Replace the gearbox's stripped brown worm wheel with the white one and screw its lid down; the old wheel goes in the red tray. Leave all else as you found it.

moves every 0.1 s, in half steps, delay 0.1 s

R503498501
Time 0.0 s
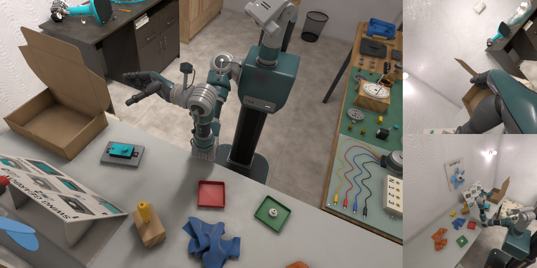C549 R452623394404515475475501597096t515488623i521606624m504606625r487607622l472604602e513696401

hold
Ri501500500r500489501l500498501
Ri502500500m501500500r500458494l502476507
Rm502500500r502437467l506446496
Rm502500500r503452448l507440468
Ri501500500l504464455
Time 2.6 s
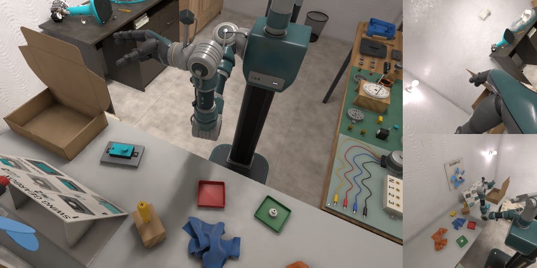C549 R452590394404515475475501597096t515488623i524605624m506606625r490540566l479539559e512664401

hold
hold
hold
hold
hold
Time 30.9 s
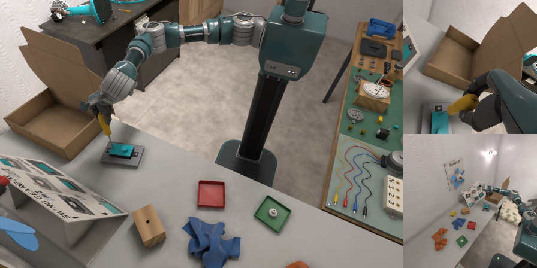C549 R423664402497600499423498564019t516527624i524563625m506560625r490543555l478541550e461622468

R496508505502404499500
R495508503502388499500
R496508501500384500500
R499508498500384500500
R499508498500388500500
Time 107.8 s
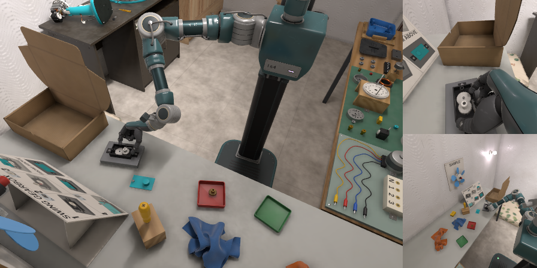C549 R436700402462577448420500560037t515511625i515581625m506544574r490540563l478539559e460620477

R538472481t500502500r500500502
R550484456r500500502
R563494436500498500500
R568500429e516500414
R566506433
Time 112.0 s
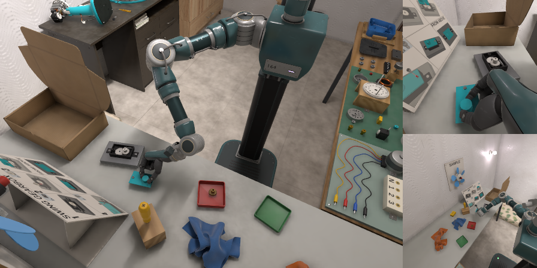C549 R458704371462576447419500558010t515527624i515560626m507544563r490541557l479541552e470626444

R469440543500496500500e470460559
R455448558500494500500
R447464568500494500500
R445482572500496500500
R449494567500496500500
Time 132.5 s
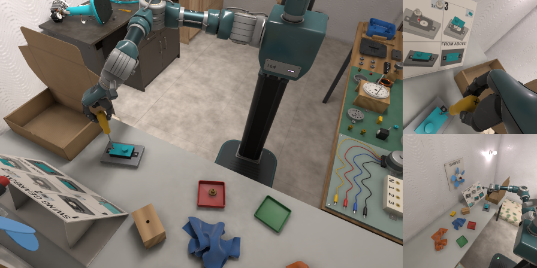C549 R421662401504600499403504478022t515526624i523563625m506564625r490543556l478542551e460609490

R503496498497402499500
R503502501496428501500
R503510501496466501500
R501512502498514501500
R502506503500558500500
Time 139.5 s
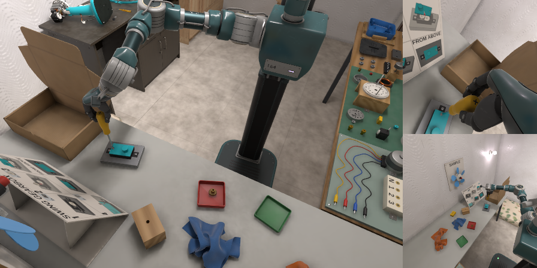C549 R421662401503600498402503519022t515526624i524563625m506564625r490543556l478542551e460606481

R505498497498388501500
R505498497498394501500
R504496499498402501500
R503502501498428501500
R503510501497466499500
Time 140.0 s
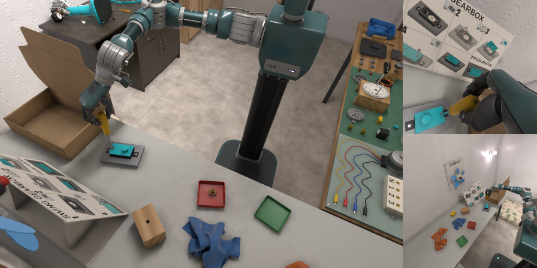C549 R421662401503600501429503429022t515526624i524563625m506564625r490543556l478542551e460613498

R503512501497514499500
R502506503500558500500e500490490
R501502504500584500500
R499502503500600500500
R501502504500610500500e496472427
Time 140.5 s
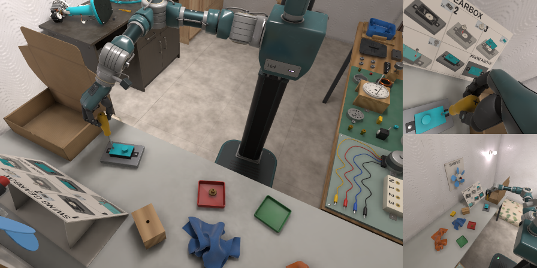C549 R421663401503600500417503445022t515526624i524563625m506564625r490543556l478542551e460612496

R503502505501614502500
R502502506503614501500
R503502505503614501500
R505500504503604501500
R505492504503566501500
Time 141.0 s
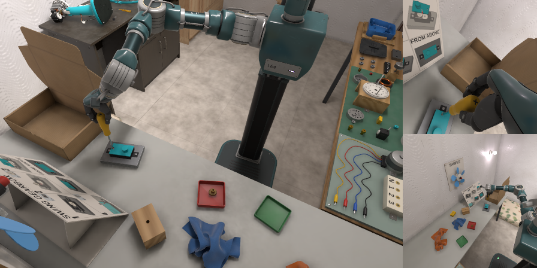C549 R421664401502600496409503540022t515526624i524563625m506564625r490543556l478542551e461606475

R505486504500514500500
R502486503500454500500e494492538
R501490502500412500500
R503496501500392500500
R503498498498388501500
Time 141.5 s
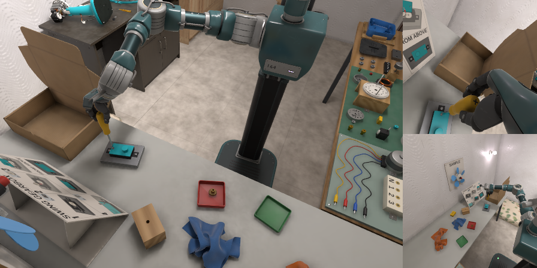C549 R421662401502600497407503536022t515526624i524563625m506564625r490543556l478542551e461604476

R502498496498386501500
R503496498498388501500
R503496498498396501500
R503496498498404501500
R503496498497432499500
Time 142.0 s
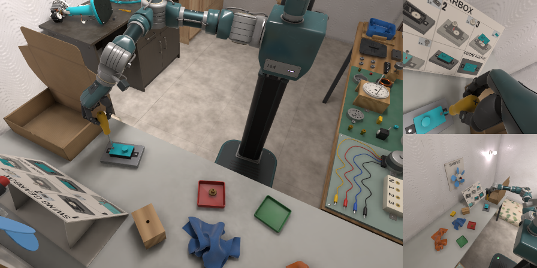C549 R421662401503600501419503441022t515526624i524563625m506564625r490543556l478542551e460612497

R503496501497470499500
R503498501
R504498502498500501500
hold
hold
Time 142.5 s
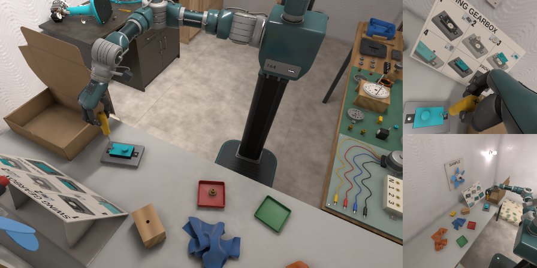C549 R421662400503600501441502419022t515526624i524563625m506564625r490543556l478542551e461613499

R503504501
R503514501
R504514502502526499500
R502508503502562499500e498488479
R501508504502586499500e496482466
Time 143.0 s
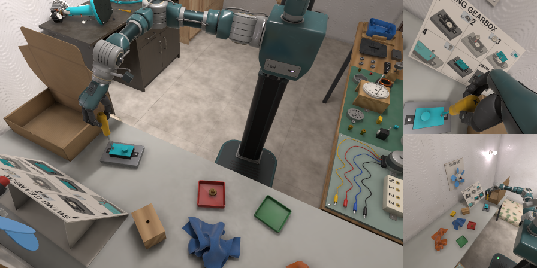C549 R421663400503600500436502424022t515526624i524563625m506564625r490543556l478542551e461613499

R501508504502602499500e497474449
R501508504502610499500
R501508504503614501500
R502504506503614501500t502522493i498489496m500491497
R505502507503614501500
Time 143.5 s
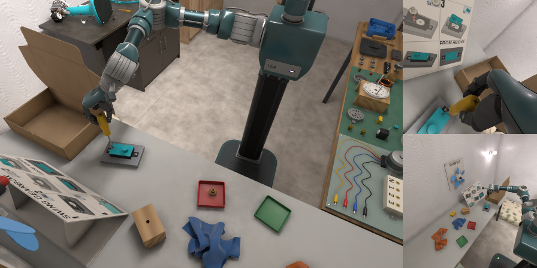C549 R421664401503600497400503503022t515526624i524563625m506564625r490543556l478542551e460607484

R506500505503600501500
R507492503503560501500
R504486502503508501500
R502486503500450500500
R503492501500408500500
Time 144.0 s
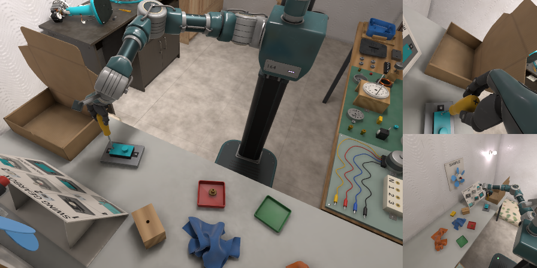C549 R421663401501600497422503562022t515527624i524563625m506564626r490543556l478542551e462604468

R503496501498390501500e489512594
R503498498498386501500
R505498497498386501500
R505498497498388501500
R505496497497396499500
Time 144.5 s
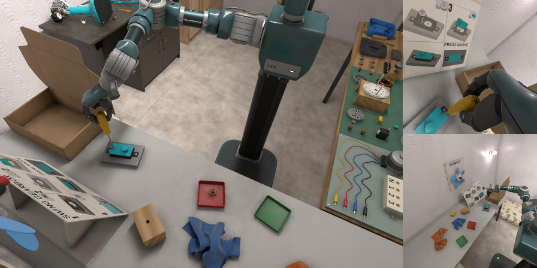C549 R421662401503600500404503474022t515527624i524563625m506564626r490543556l478542551e460609491

R504496499497406499500
R502502499497436499500
R503512501
R503512501498524501500
R502508503500566500500
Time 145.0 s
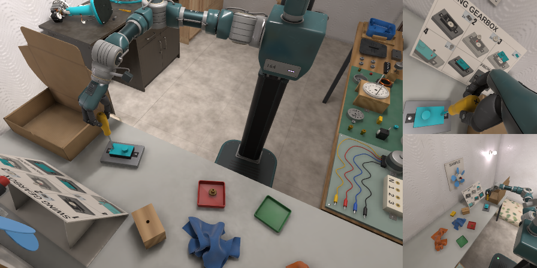C549 R421663400503600501441503420022t515527624i524563625m506564626r490543556l478542551e461613499

R501508504502590499500e497482468
R501508504502602499500e496474445
R501508504503610501500e498470426
R501508504503614501500
R502508506503616501500
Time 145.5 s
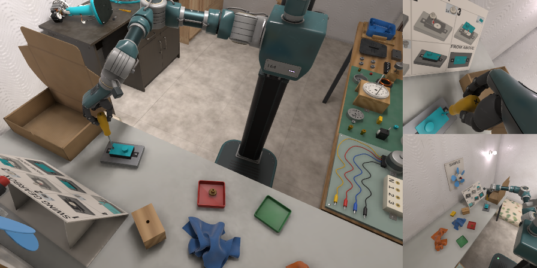C549 R421663401503600498401503484021t515527624i524563625m506564626r490543556l478542551e460608489

R503508508503616501500
R505504507503598501500
R505496504503556501500
R504490502
R503490505
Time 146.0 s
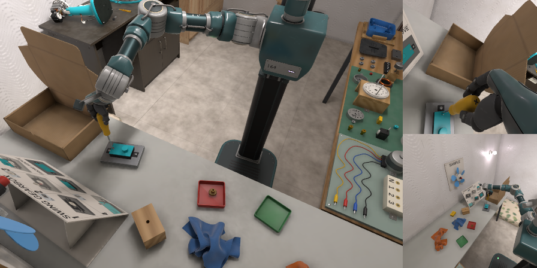C549 R421663401501600497423503563022t515527624i524563625m506564626r490543556l478542551e462604468

hold
hold
hold
hold
R502498503500456500500
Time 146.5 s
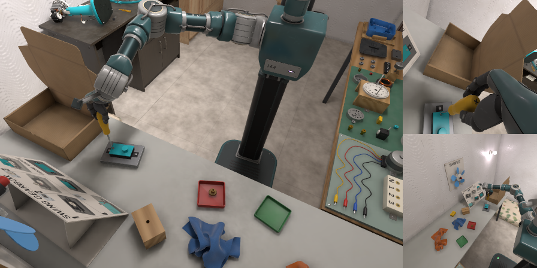C549 R421662402501600497424502564022t515527624i524563625m506564626r490543556l478542551e462604467

R499498506498410501500e486506587
R498498508497388499500t503521494m500489496
R501498502499386498500
R501498494498386501500
R500498493498388501500
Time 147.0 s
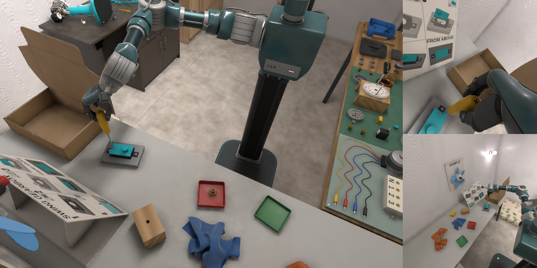C549 R420662402503600499400503498022t515527624i524563625m507564626r490543556l478542551e460607486

R502496496498396501500
R502496496497404499500
R502500496496428501500
R502510499496464501500
R504512502498510501500
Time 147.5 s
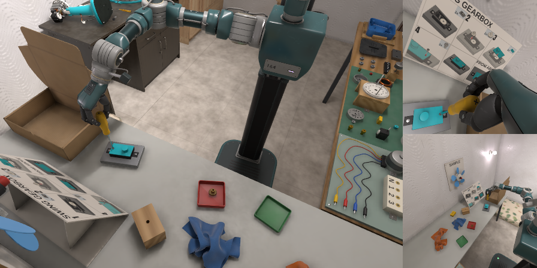C549 R420662401503600501437503422022t516526624i524563625m507564626r490543556l478542551e461613498

R503508508500554500500e500492493
R503508508502582499500e497490478
R502508506502600499500
R503508508502610499500
R506508508502614499500
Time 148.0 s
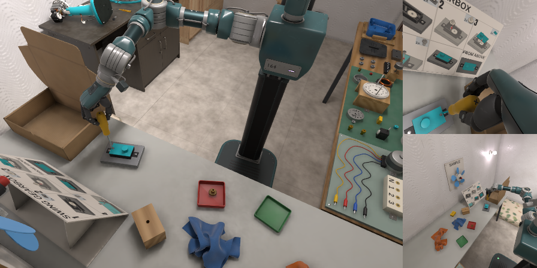C549 R420663401504600499409503459022t516526624i524562625m507564626r490543556l478542551e460611494

R506508508503614501500
R506508505503616501500e509478400
R508506504503608501500
R508498504503570501500
R505490504503520501500
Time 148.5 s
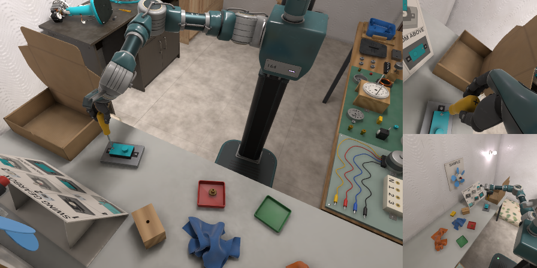C549 R421663402501600496417503555022t516526624i524562625m507563625r490543556l478542551e461606471

R501490504500460500500
R499492503500414500500
R498494501500392500500
R501496497498388501500
R501498494498388501500
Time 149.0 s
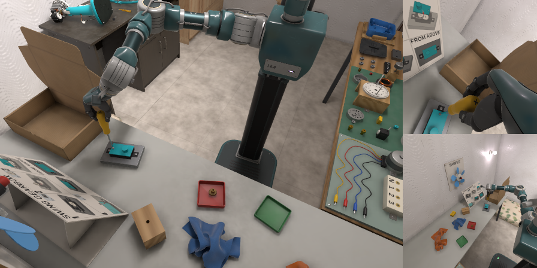C549 R420662402503600498402503518022t516526624i524562625m507564626r490543556l478542551e460607482

R501498494498388501500
R501498494498394501500
R502496496497402499500
R502496496497430499500t502522493i499490497m499490495
R502496499496466501500
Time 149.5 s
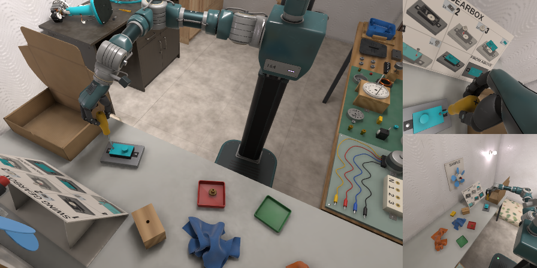C549 R420662401504600501430504429022t516526624i524562625m507564626r490543556l478542551e460613498

R503496501
hold
hold
R504500502
R509500503
